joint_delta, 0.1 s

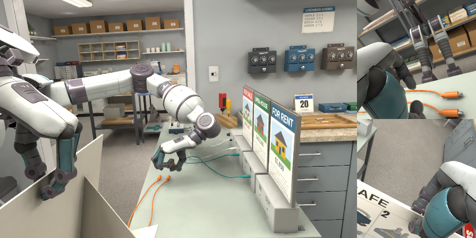R joints 1 85 64 128 87 -99 42, 490 -472 330, -13 1 -99, 98 -17 -13, 0, tips 21 44 152, 29 60 153, 4 62 153. L joints 130 27 -119 83 -31 95 62, 625 94 63, -29 1 -96, 91 30 -28, 12, tips 24 -35 134, 26 -81 135, 9 -55 93. Torso joints 401. Base. Camera 707 -830 517, -2 97 -25, 100 1 -5

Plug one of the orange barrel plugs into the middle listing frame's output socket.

R501501501500501499500500t501529488i499480490m502491495 L506477489499473520482501t500500500i500500500m500500500 B500500500
